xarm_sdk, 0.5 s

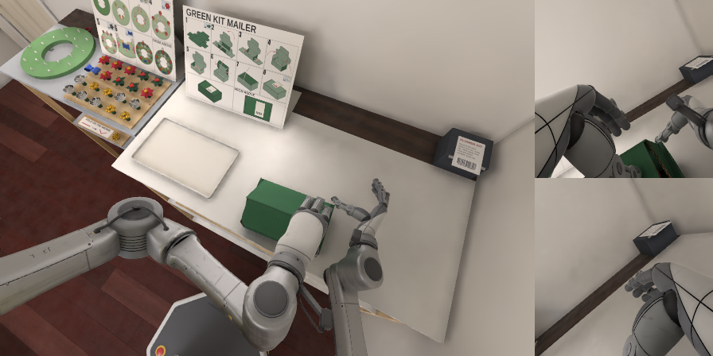R 747 -255 72, 64 68 -36, 73 -69 -2, 104, tips 9 -12 131, 25 118 131, 6 119 132, -12 119 129. L 572 -190 187, 42 -4 -90, -90 -6 -42, 50, tips 13 -17 134, 25 -84 136, 7 -84 135, -11 -84 132. Base. Camera 423 -171 728, 35 23 -91, 46 -89 -4
right.set_servo_cartesian([747.2, -255.0, 72.4, -177.4, -68.6, 44.2])
right.set_gripper_position(850)
right.move_thumb(8.7, -11.6, 131.0)
right.move_index(25.0, 118.2, 131.4)
right.move_middle(6.2, 118.6, 132.4)
right.move_ring(-11.8, 119.1, 128.6)
left.set_servo_cartesian([571.9, -189.5, 187.0, -155.0, -3.5, -88.0])
left.set_gripper_position(412)
left.move_thumb(13.1, -17.2, 134.2)
left.move_index(24.7, -83.7, 135.5)
left.move_middle(6.8, -83.6, 135.3)
left.move_ring(-11.1, -83.8, 131.7)
base.move(0.0, 0.0, 0.0)

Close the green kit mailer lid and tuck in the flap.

right.set_servo_cartesian([746.6, -253.9, 72.0, -179.7, -68.9, 46.4])
right.move_thumb(7.5, -19.6, 128.7)
right.move_index(25.0, 117.7, 131.3)
right.move_middle(6.2, 118.6, 132.3)
left.set_servo_cartesian([587.8, -187.7, 150.8, -154.9, -3.5, -87.9])
left.set_gripper_position(317)
left.move_thumb(13.7, -18.6, 134.2)
left.move_index(24.7, -83.8, 135.5)
left.move_middle(6.8, -83.0, 135.3)
left.move_ring(-11.1, -83.6, 131.6)
base.move(0.0, 0.1, 0.0)
